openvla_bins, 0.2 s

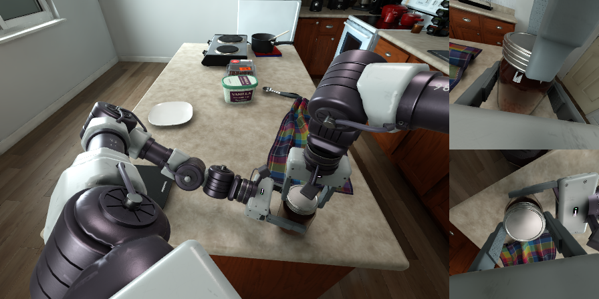R 184 118 492, 0 74 68, -97 -17 19, 72. L 197 159 526, 94 33 -10, -30 65 -70, 82. Camera 1453, 0 -73 -68

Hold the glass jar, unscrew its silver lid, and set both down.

128 128 128 128 123 123 155 128 128 128 128 128 128 178
